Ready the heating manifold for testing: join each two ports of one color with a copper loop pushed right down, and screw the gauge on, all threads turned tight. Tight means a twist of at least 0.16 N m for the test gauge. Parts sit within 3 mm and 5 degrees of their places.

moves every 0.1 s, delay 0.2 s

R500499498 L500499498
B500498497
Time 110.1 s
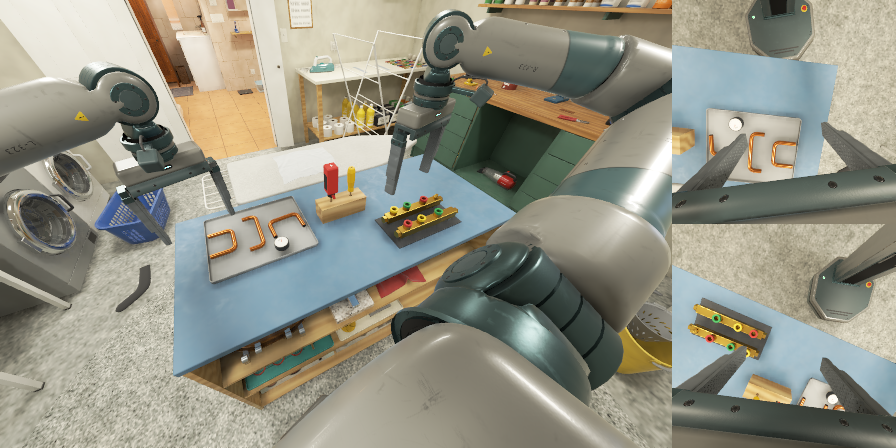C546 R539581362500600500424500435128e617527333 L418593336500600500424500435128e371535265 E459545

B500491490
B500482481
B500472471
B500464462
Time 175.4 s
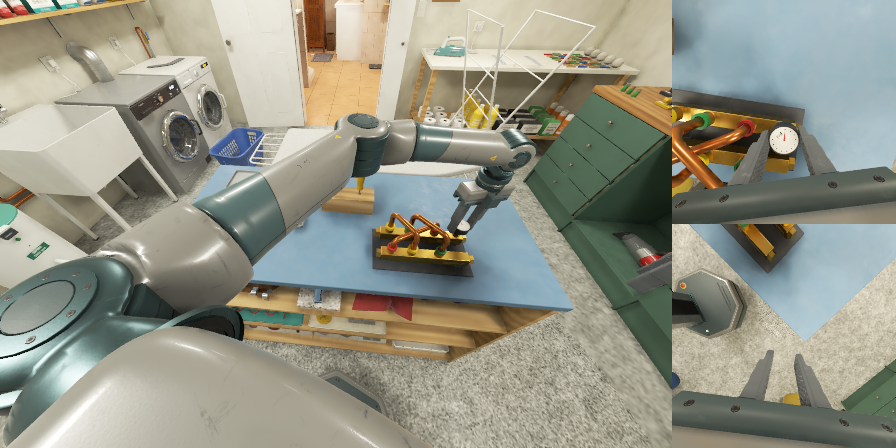C550 R638599295500600500586500552036e653536211 L589635356500600500599500510049e504558347 E528549

L497499499500572500500
L497499499500572500500
L497499499500572500500
L497499500500572500500
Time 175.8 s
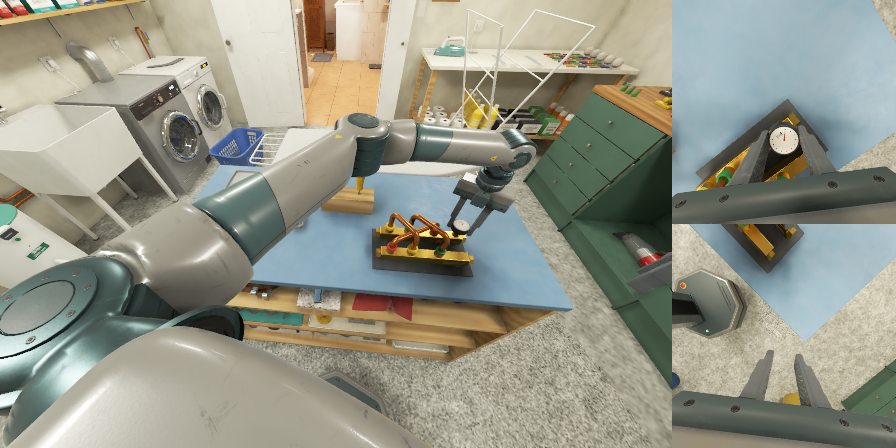C550 R638599295500600500586500552036e653536211 L589635356500600500574500433049e504558347 E528549

L497499500500572500500
L496499500500572500500
L496499501500572500500
L496499501500572500500
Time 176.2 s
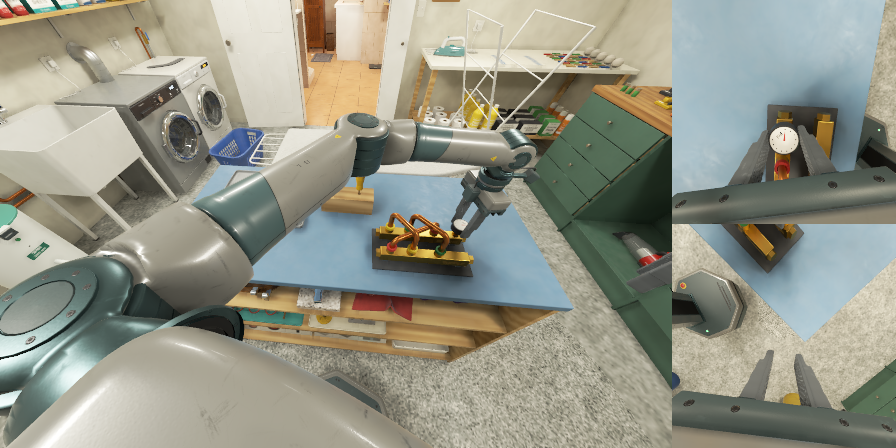C550 R638599295500600500586500552036e653536211 L589635356500600500500500400049e504558347 E528549

L496499501500572500500
L497499502500571500500
L497499502500571501500
L497499502500571501500
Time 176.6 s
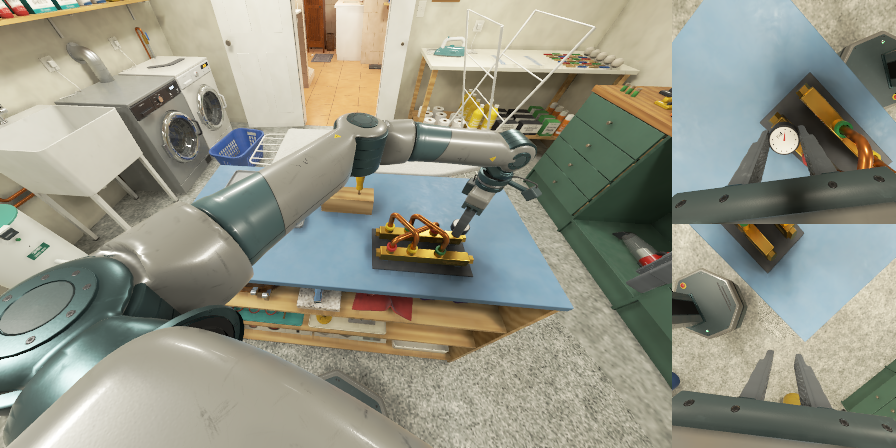C550 R638599295500600500586500552036e653536212 L589635356500600500433500426049e503558348 E528549

L497499502500572500500
L497499502500572500500
L498499502500572500500
L498499502501572500500
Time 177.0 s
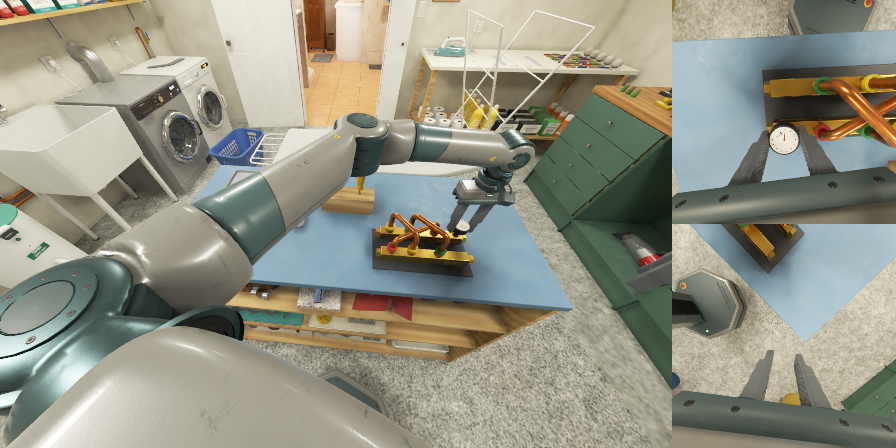C550 R638599295500600500586500552036e653536212 L589635356500600500401500511049e504558348 E528549

L498499502501572500500
L499499502501559500500
L499499502501537500500
hold
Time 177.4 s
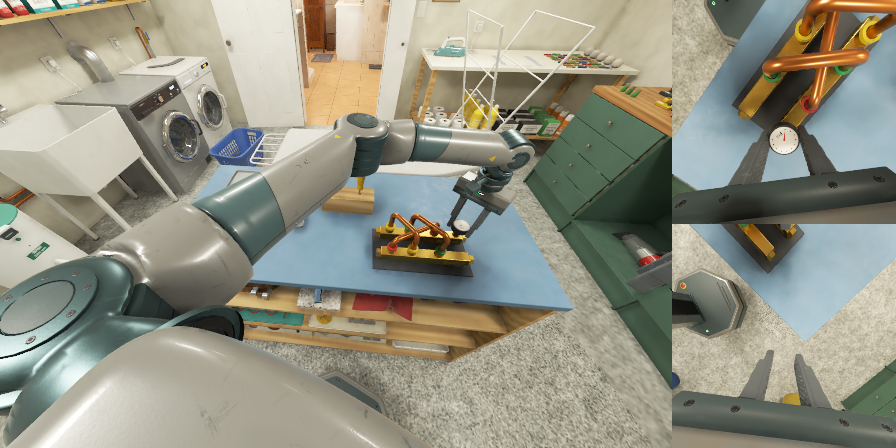C550 R638599295500600500586500552036e653536212 L589635356500600499442500581049e504558348 E528549

hold
hold
hold
L499499500500500500500
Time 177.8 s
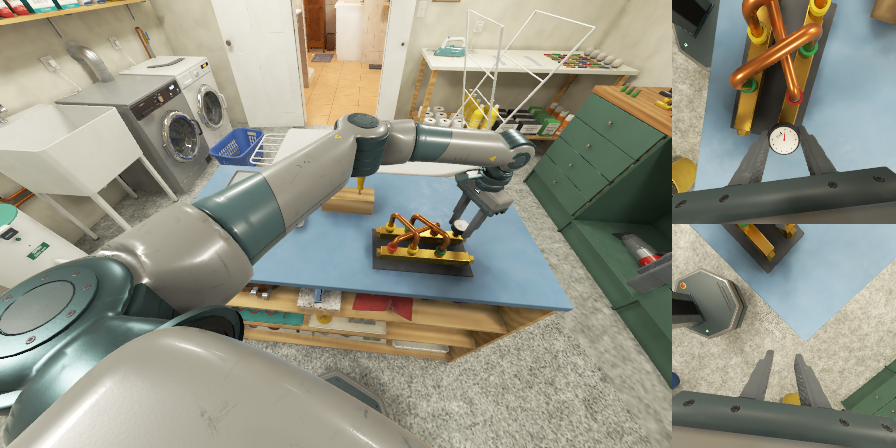C550 R638599295500600500586500552036e653536212 L589635356500600500471500596049e504558348 E528549

hold
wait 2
L499499500501478500513
L499499501501457500500
L499499501501439500500
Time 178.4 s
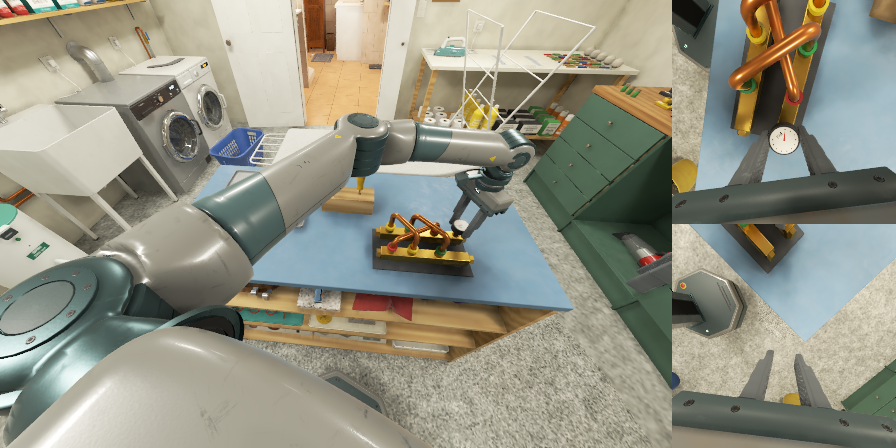C550 R638599295500600500586500552036e653536211 L589635356500600499471500596049e504558347 E528549

L499498501500432500500
L498498500500429500500
L498498499500428500500
L498499499500428500500
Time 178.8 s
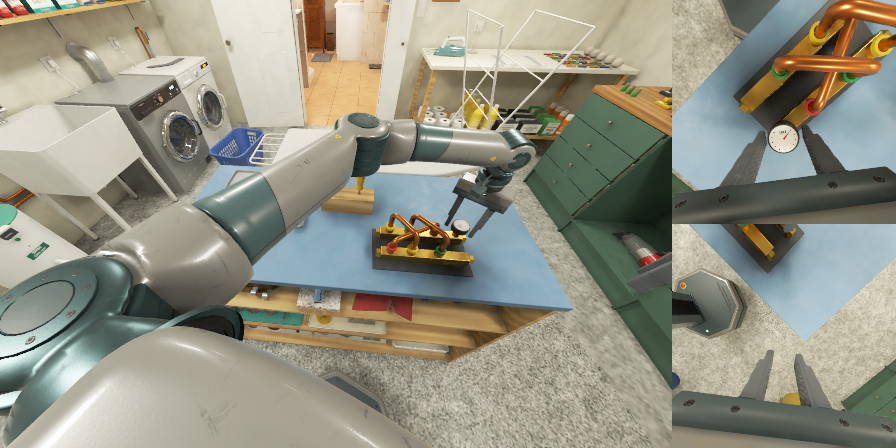C550 R638599295500600500586500552036e653536211 L589635357500600500417500556062e504558347 E528549

L498499499500428499500
L498499499500428499500
L498499500500428500500
L499499500500428500500
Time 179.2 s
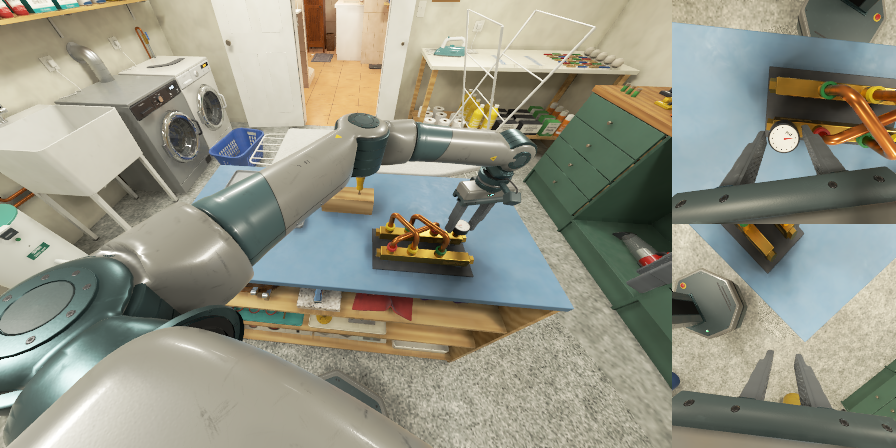C550 R638599295500600500586500552036e653536211 L589635356500600500403500476062e504558347 E528549

L499499499500428500500
L499499499500428500500
L498499499500429500500
L498499500500429500500
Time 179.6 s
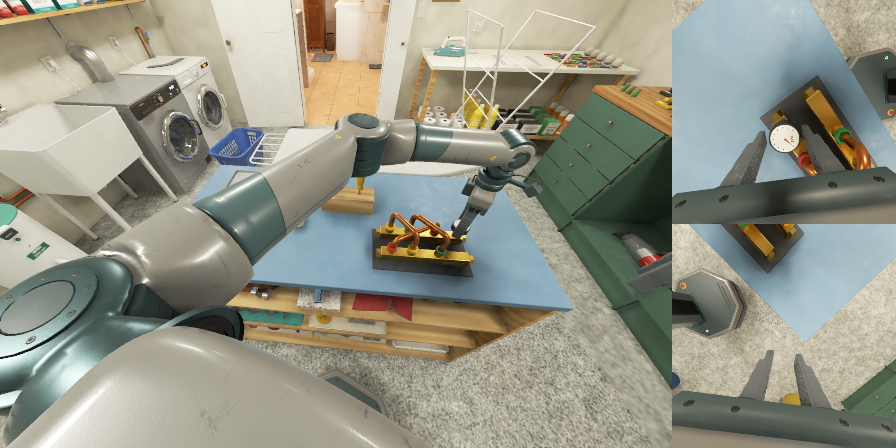C550 R638599295500600500586500552036e653536211 L589635356500600500453500412062e504558347 E528549

L498499499501428500500
L498499499501428500500
L498499499501428500500
L498498500500428500500
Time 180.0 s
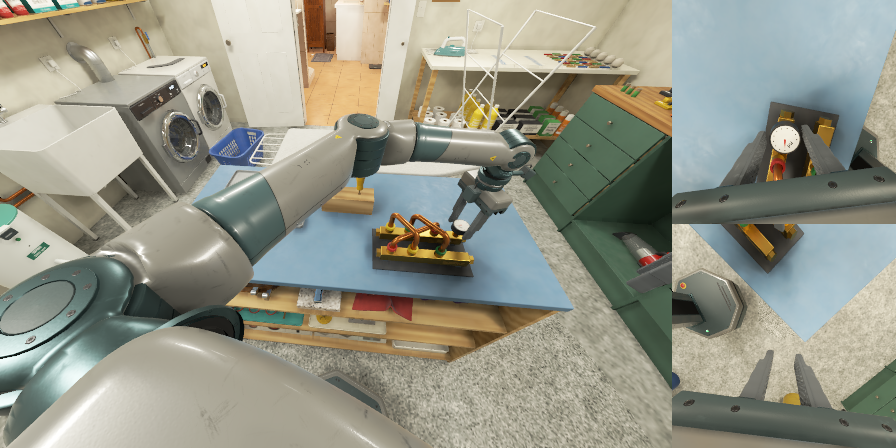C550 R638599295500600500586500552036e653536211 L589635356500600500534500406062e504559347 E528549

L498498500500428500500
L498499500500428500500
L499499499500428500500
L499499499500428500500
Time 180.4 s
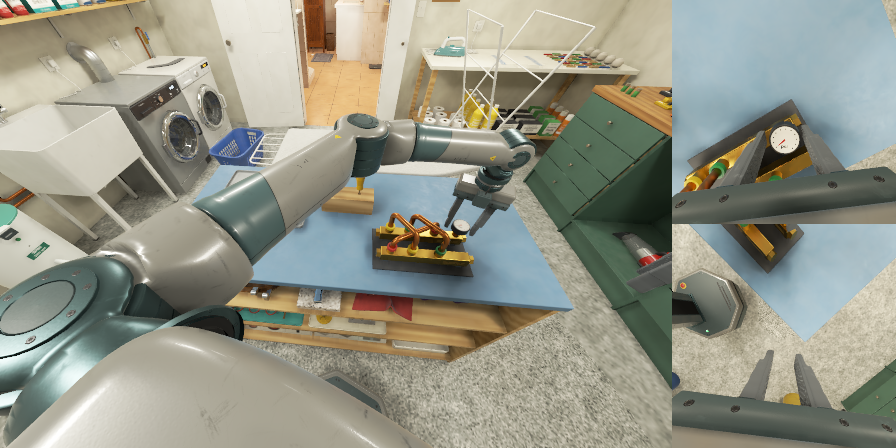C550 R638599295500600500586500552036e653536211 L589635357500600500593500463062e504558347 E528549

L499499499500430500500
L498499499501447500500
L498499499501470500500
hold
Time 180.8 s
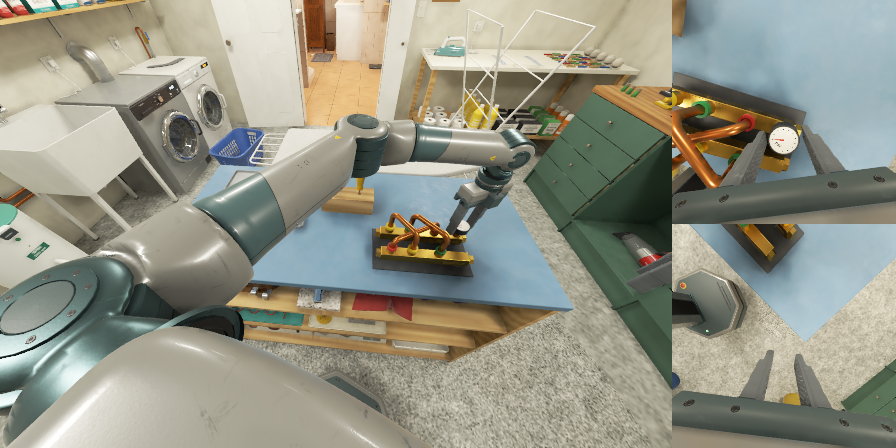C550 R638599295500600500586500552036e653536211 L589635357500600500590500543062e504559347 E528549

L498499500500497500500
hold
hold
L499499499500500500460
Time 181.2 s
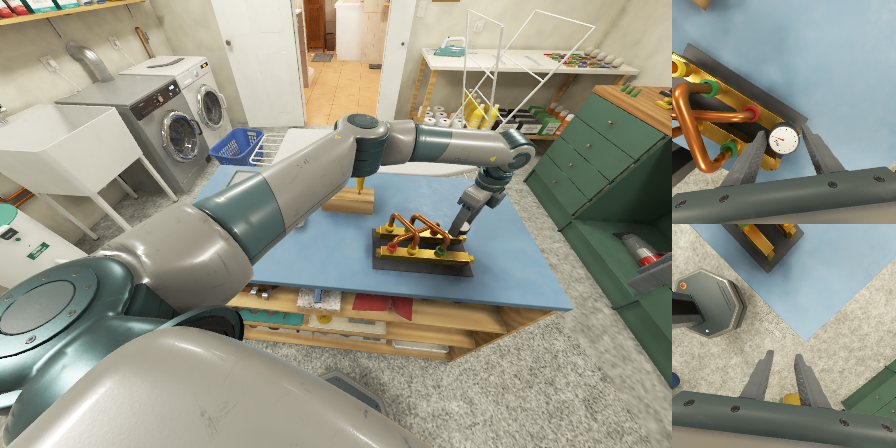C550 R638599295500600500586500552036e653536211 L589635357500600500582500558062e504559347 E528549

L499499499500500500460
L498499499500500500460
L499498499500500499490
L499498499500509499490
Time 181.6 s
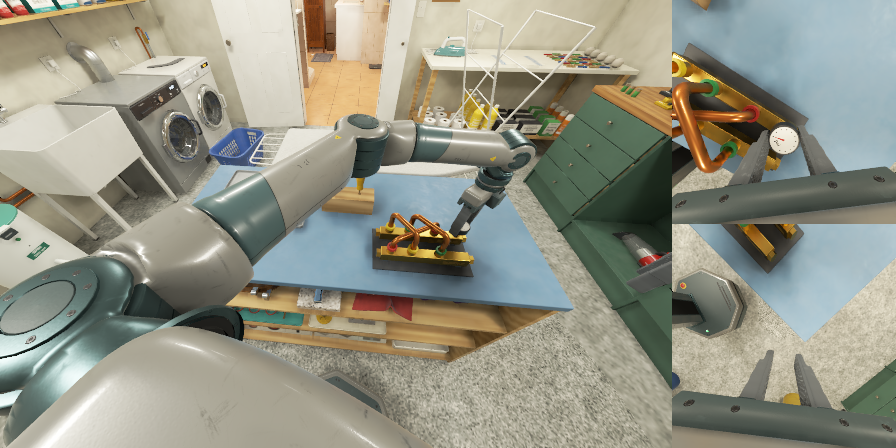C550 R638599295500600500586500552036e653536211 L589635356499600500582500558049e504559347 E528549

L499499499500530500490
L499499499500552500500
L499499499500565499500
L498499499500570500500
L498499499500571500500
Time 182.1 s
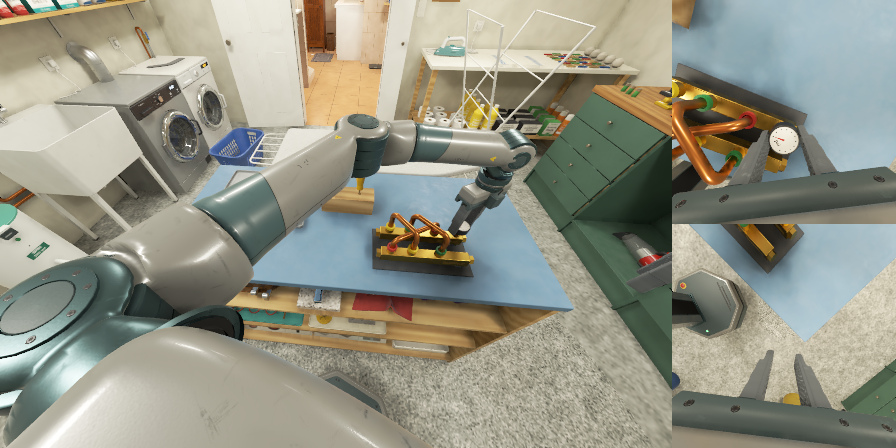C550 R638599295500600500586500552036e653536211 L589635356499600500594500533049e504559347 E528549

L498499499499572500500
L498499499499572500500
L497499499499572500500
L497499499500572500500
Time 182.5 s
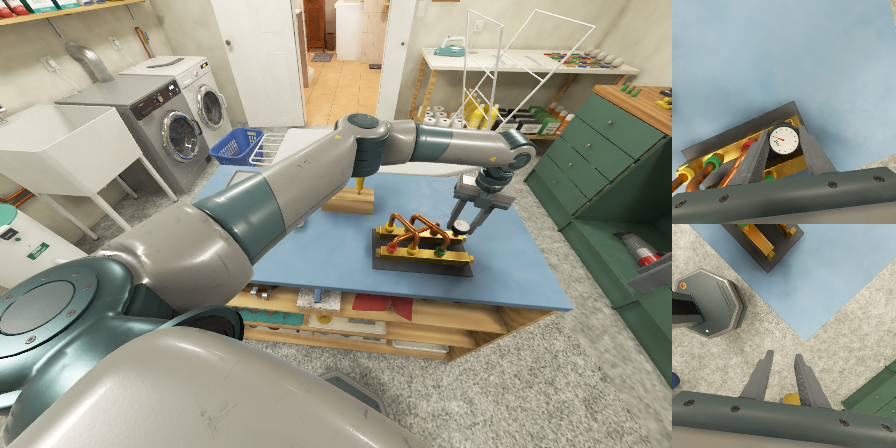C550 R638599295500600500586500552036e653536211 L589635356500600500589500454049e504558347 E528549

L497499500500572500500
L497499500499572500500
L497499500500572500500
L497499500500572500500
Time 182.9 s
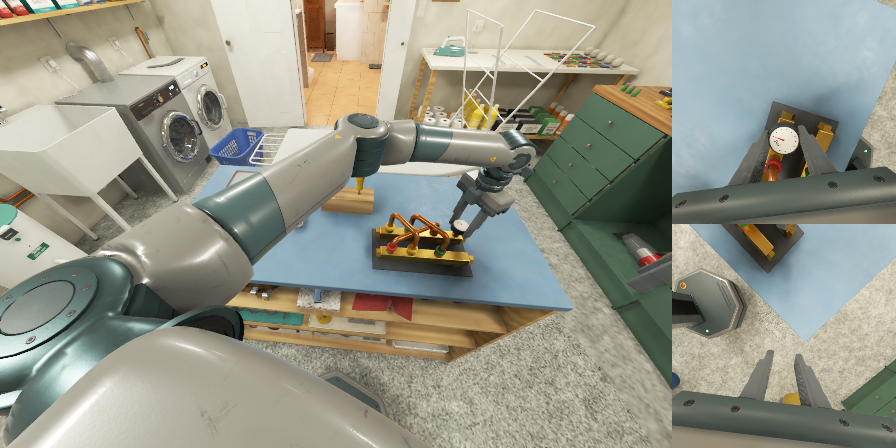C550 R638599295500600500586500552036e653536211 L589635356500600500525500403049e504558347 E528549

L497499501500572500500
L497499501500572500500
L497499501500572500500
L497499502500571501500
